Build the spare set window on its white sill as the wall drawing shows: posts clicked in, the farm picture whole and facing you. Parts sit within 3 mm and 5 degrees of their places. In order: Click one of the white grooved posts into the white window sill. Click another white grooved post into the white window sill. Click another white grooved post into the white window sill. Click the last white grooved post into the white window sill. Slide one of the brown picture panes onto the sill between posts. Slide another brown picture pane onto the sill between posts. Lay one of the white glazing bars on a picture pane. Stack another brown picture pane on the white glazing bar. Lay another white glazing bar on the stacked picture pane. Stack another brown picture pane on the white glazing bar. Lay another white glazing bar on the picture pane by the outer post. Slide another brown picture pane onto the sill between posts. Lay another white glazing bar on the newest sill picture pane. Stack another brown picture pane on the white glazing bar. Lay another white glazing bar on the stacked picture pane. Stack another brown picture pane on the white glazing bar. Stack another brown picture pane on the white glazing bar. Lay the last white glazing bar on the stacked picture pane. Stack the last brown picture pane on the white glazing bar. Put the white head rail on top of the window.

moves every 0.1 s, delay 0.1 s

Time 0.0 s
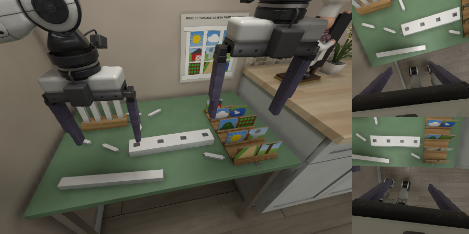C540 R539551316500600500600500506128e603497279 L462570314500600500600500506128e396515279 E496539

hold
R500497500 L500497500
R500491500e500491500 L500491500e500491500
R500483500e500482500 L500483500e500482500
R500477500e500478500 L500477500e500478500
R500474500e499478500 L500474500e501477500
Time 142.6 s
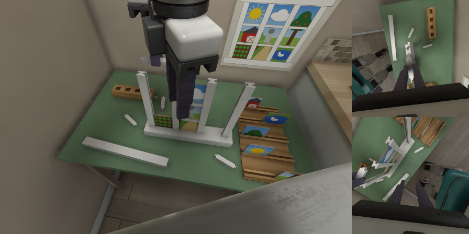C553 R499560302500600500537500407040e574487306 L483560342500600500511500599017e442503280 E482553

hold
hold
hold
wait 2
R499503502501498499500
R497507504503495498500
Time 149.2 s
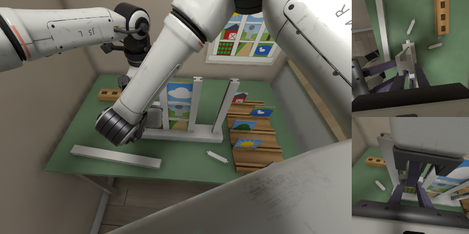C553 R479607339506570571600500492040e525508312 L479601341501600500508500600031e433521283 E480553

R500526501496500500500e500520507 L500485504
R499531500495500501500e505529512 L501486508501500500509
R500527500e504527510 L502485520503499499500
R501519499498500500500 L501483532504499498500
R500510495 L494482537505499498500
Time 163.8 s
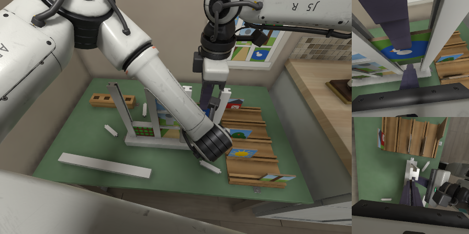C553 R523593327500600500491500400005e584516285 L523621326505580560600500491000e468519313 E513553

R500520500
R500511500
R500505500
hold
hold
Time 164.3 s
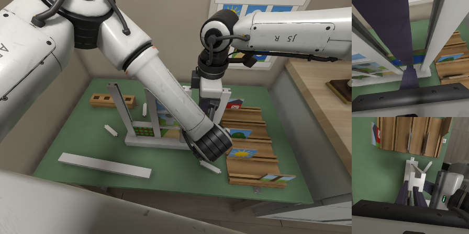C553 R523601327500600500491499400019e584519285 L523621326505580560600500491000e468519313 E513553

hold
hold
hold
L500506500498500500500
L500514500495500500500
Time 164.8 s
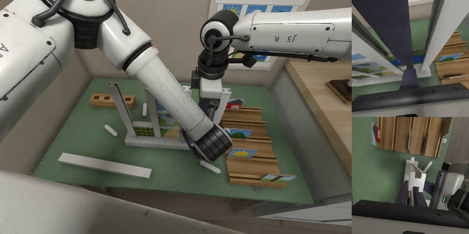C553 R523601327500600500491500400019e584519285 L523621326505580560600500491000e468519313 E513553

L500522500491500500500
L500526500489500501500
L500527499489500501500
L500525499490500500500e495512503
L500520498493500500500
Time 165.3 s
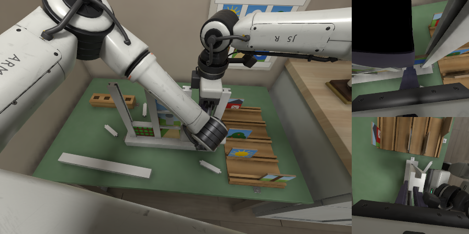C553 R523601327500600500491500400019e584519285 L523634326504589545600500491000e465527315 E513553

L500513497
L500507494
L499501490500500500500
L498498484
R500499500 L497496482
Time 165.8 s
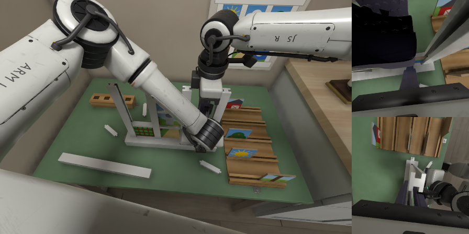C553 R523601327500600500491500400019e584519285 L523638322503591541600500492000e466529315 E513553

R500493500 L488492486499499500500
R500487500 L477488491498499501540
R500487499501499500500 L464483493497498501500
R501491497501496499519 L455479494496497501500
R502495494503492498500 L451476496496497501500
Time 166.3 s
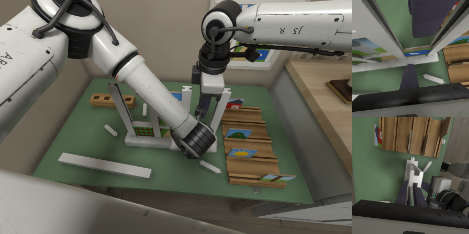C553 R523596327500600501493501400019e585516285 L510632316502593538600500494000e454521317 E513553

R502499492505488498500 L450476497496498502500
R503501490506485497500 L449476498496498502500e445479494
R504501489506483496500 L449476499496497502500e437488490
R504501490506483495500 L449476500496497502500e428500485
R503502491506483495500 L449475501495497502500e425508477
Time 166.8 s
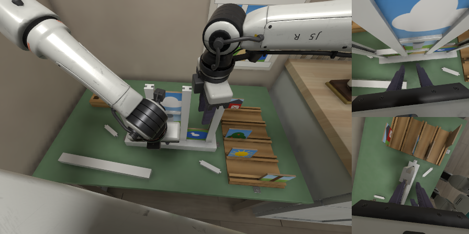C553 R525596322504599511519510402038e589513282 L483618315499595531600502498040e420513313 E513553

R502503493506483495500 L449475503495498502500e428506468
R502503494506483494500e499491497 L450476505496498502500e435509463
R502503495506484493500 L451476508495497502500e442510458
R501503496506484493500 L450477512495497502500e452509456
R500504497506484493500 L454477518494498502500e461513461
